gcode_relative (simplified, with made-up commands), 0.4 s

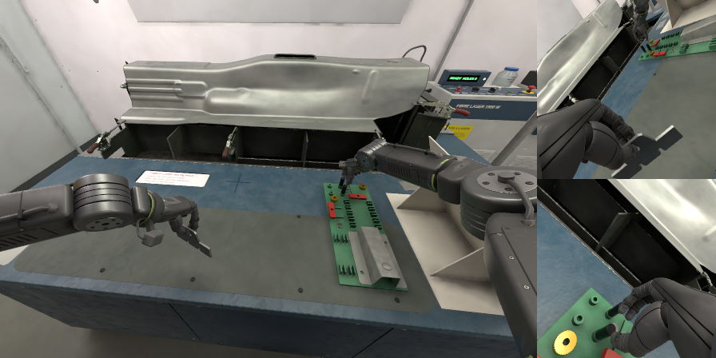R 717 -293 841, 0 0 -100, 100 -9 0, 24, tips 13 21 104, 20 58 105, 5 58 105, -8 34 55, -18 33 50. L 424 185 937, 0 -1 -100, -87 50 0, 0, tips 12 -32 104, 19 -44 106, 5 -45 105, -8 -36 47, -18 -35 43. Base. Head 0 40. Camera 139 1 1334, 76 0 -65, 0 -100 0

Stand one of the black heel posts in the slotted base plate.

T1 G91 G1 X0.5 Y0.1 Z-27.9 A0.0 B0.0 C0.0 S23.6
T2 M100 (thumb) 1.4 0.0 0.8
